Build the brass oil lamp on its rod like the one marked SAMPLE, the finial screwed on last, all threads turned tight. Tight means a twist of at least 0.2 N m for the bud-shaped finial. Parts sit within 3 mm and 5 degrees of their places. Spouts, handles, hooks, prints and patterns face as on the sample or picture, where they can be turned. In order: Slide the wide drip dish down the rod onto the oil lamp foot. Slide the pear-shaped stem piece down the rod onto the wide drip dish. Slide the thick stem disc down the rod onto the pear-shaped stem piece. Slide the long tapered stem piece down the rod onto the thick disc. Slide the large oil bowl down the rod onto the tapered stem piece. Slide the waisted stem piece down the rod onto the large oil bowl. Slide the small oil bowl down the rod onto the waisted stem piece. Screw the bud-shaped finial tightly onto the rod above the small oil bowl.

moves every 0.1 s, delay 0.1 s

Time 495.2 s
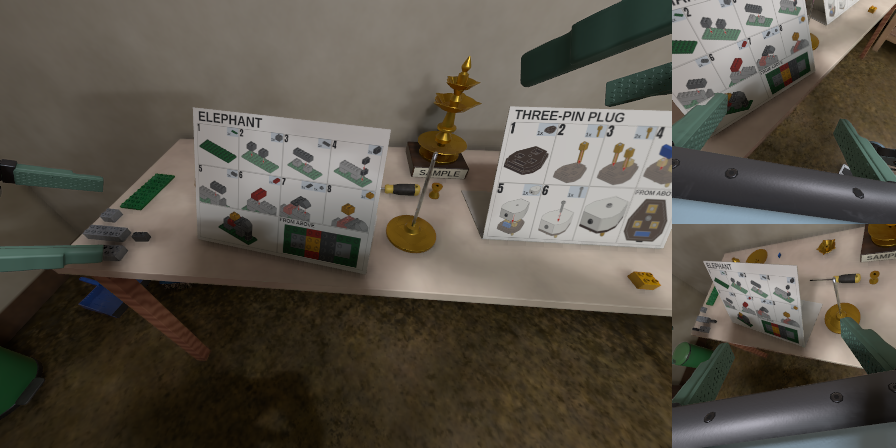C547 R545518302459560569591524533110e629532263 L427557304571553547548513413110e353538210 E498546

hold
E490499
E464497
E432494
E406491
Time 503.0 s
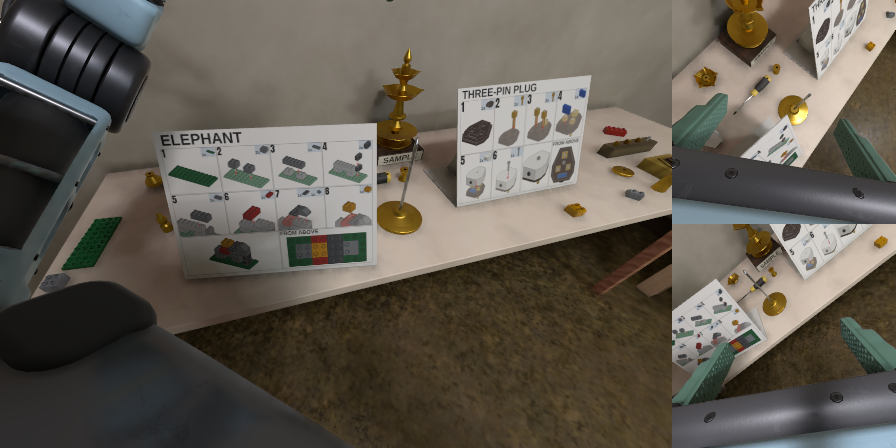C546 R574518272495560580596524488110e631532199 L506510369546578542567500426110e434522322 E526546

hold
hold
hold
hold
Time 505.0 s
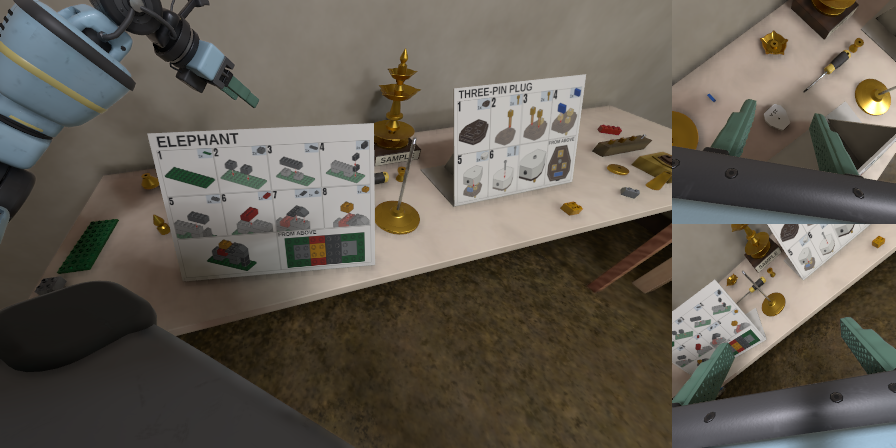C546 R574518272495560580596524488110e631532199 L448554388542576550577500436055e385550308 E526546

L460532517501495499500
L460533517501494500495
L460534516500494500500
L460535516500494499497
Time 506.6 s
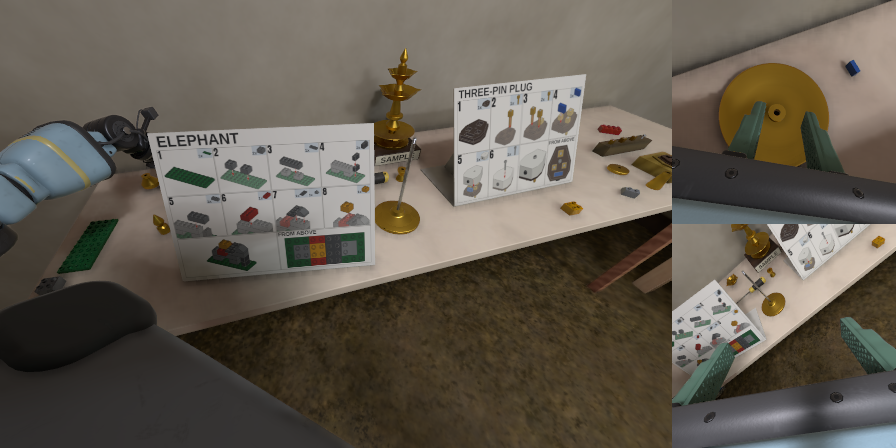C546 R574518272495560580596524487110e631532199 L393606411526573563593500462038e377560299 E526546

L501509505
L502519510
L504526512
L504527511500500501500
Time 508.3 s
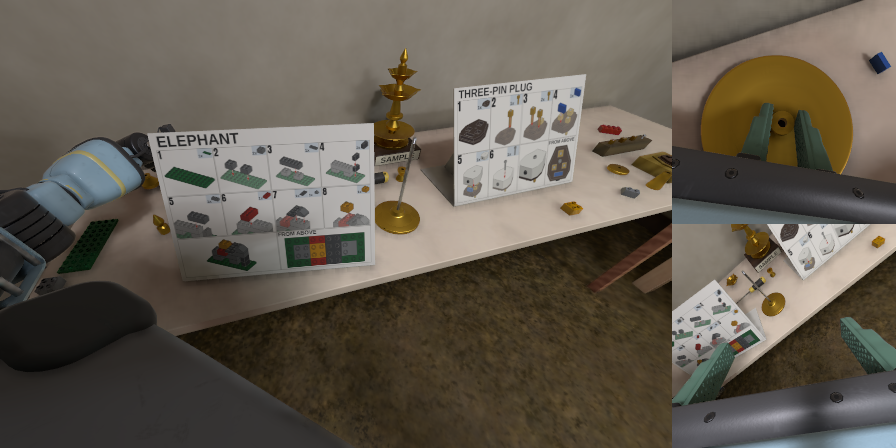C546 R574518272495560580596524488110e631532199 L394619416525574563593500462023e387567306 E526546

L503461499
L507452495
L515450491501499500500
L523453488
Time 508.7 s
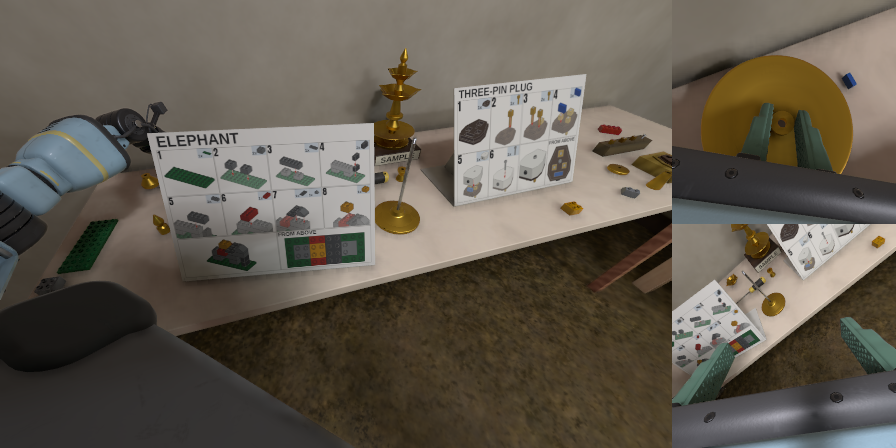C546 R574518272495560580596524487110e631532199 L397602415525573563593500463023e383561304 E526546

L528458485500499499500
L530459485500498499500
L532461485
L534462485500499500500
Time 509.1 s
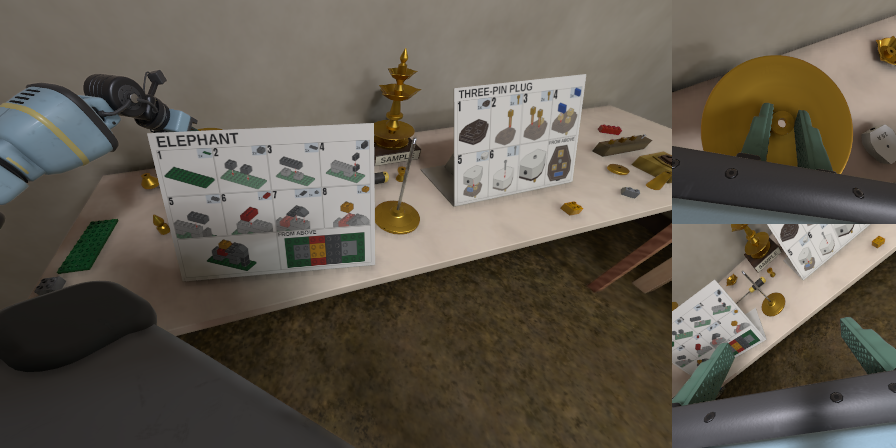C546 R574518272495560580596524487110e631532199 L409584409523573564594500465023e377555300 E526546

L536463485500499500500
L538464485500499500500
L539467485500499500500
L541468485
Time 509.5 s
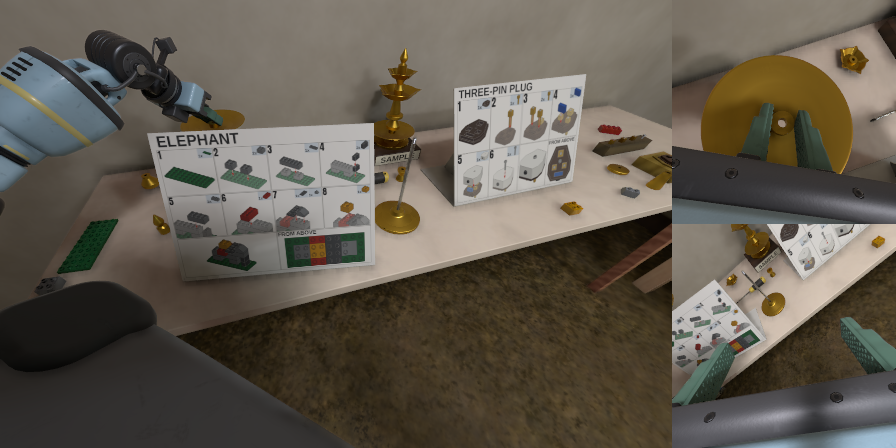C546 R574518272495560580596524487110e631532199 L425569402522574564594500467023e378552302 E526546

L542470485501499499500
L543472486
L544475486500499500500e522494517
L545477486e525492518
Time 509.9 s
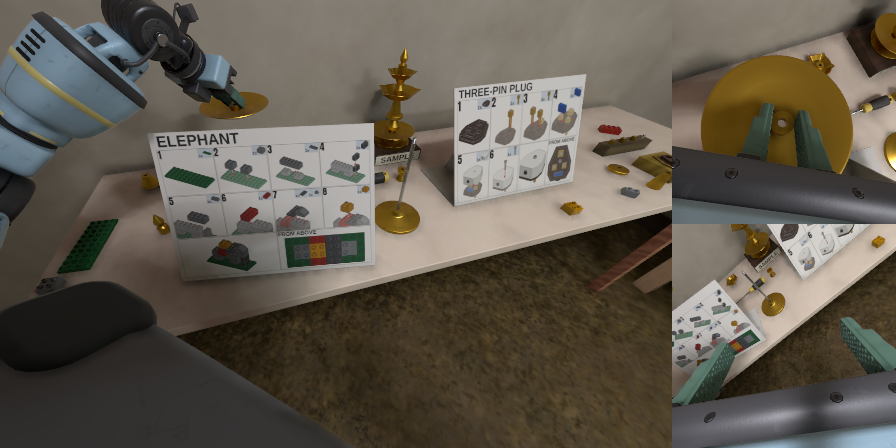C546 R574518272495560580596524487110e631532199 L444556396521573565595500469023e385551308 E526546

L546479486e528494518
L547481486e531494518
L548483487e533493517
L550486487500499500500e535491516
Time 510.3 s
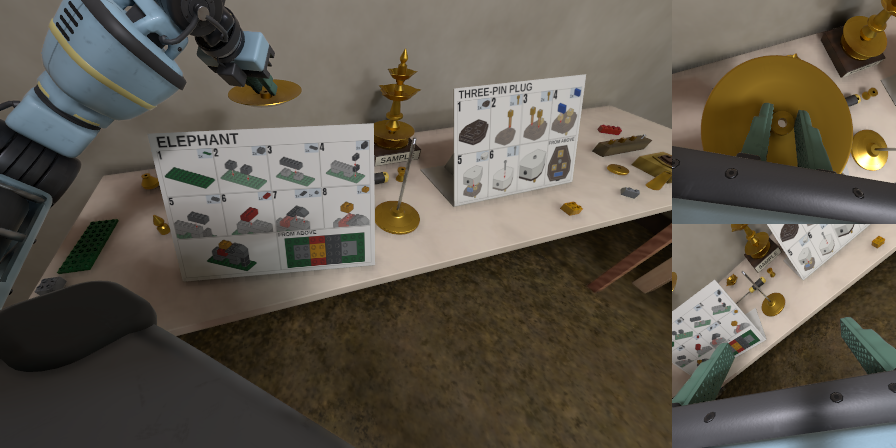C546 R574518272495560580596524487110e631532199 L464548390520573565595500470023e397548316 E526546

L550488487e536491514
L550489486e540492513
L549491486501499500500
L549494485501498500500
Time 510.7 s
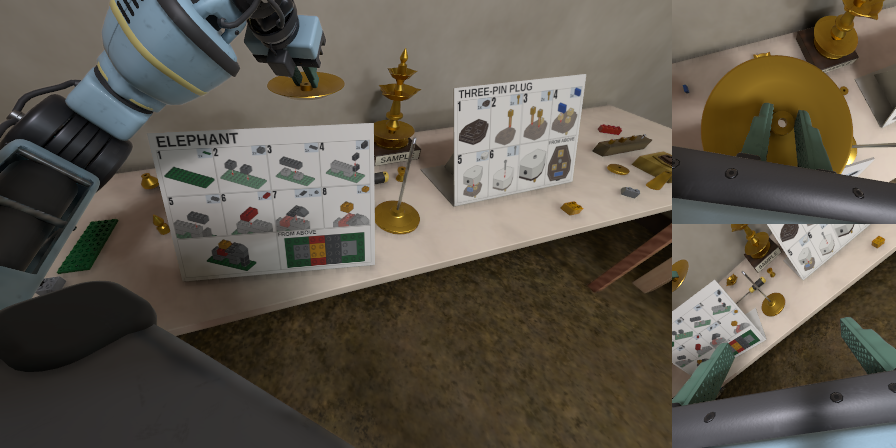C546 R574518272495560580596524487110e631532199 L486543385520573565596500471023e414544322 E526546

L550496484500497499500
L549497484500496499500
L548500483500495500500
L548502482501494500500
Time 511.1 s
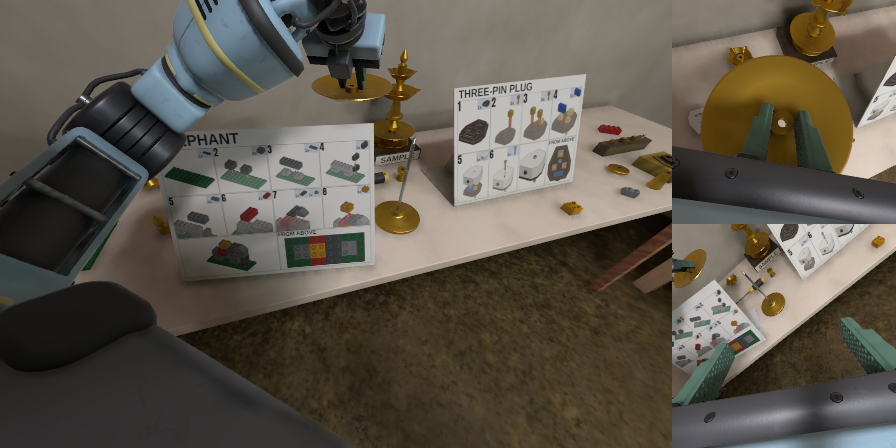C546 R574518272495560580596524487110e631532199 L505542379517573566597500475023e432541325 E526546

L547505481501493500500e544489495
L547507481500492500500e544485492
L546509480500491500500e546483489
L544513479500490500500e546486486
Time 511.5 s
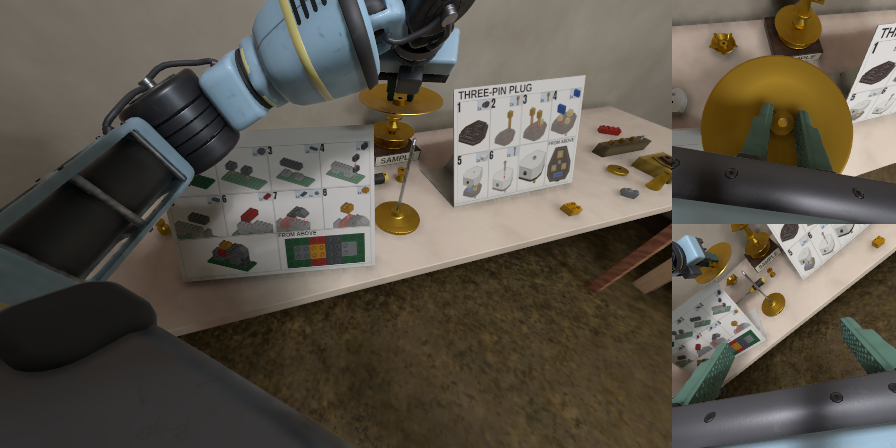C546 R575519272495560580596524487110e631532198 L527545371509573568599500486023e453537323 E526546

L543512478500489499500
L542515478500489500500e549493477
L540519478500489500500e551495473
L537518479501488500500e549498469
